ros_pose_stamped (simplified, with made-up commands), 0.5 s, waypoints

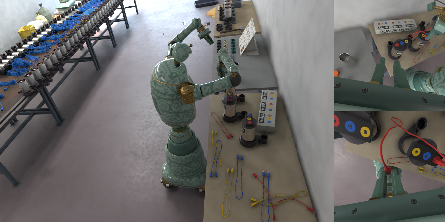R 401 -2 316, -9 -2 -100, 19 -98 0, 12. L 450 339 478, 37 -59 -72, -84 -54 1, 19. Base. Camera -251 -1641 1428, 8 79 -61, 96 -23 -17
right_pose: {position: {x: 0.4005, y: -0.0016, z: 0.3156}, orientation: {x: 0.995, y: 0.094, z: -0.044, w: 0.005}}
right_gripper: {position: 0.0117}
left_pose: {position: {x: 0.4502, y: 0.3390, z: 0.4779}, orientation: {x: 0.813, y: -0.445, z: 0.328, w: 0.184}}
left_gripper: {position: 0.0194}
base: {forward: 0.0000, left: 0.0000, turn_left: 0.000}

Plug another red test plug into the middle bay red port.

right_pose: {position: {x: 0.4004, y: -0.0016, z: 0.3161}, orientation: {x: 0.995, y: 0.094, z: -0.044, w: 0.004}}
right_gripper: {position: 0.0000}
left_pose: {position: {x: 0.4499, y: 0.3382, z: 0.4782}, orientation: {x: 0.813, y: -0.445, z: 0.328, w: 0.183}}
